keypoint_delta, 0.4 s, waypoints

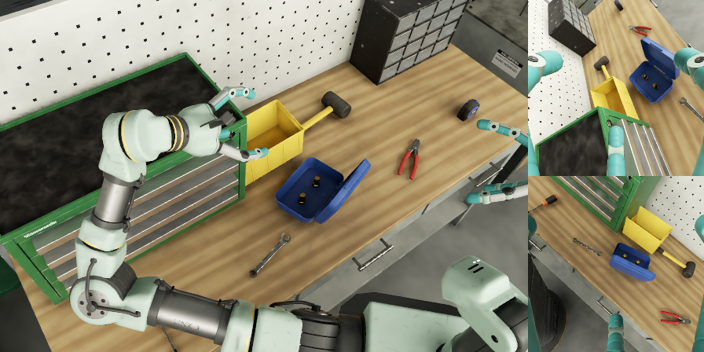R 429 651 496, -79 49 37, 50 17 85, 142, tips 0 -82 147, 71 41 147, -71 41 147. L -4 667 595, 72 45 53, 54 13 -83, 107, tips 0 64 147, 52 -30 147, -52 -30 147. Camera 2010, 4 81 58, 100 -5 0

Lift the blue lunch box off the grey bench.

R501500499499500500499499500 L533595557496467526511529464t500488500i484509500m516509500
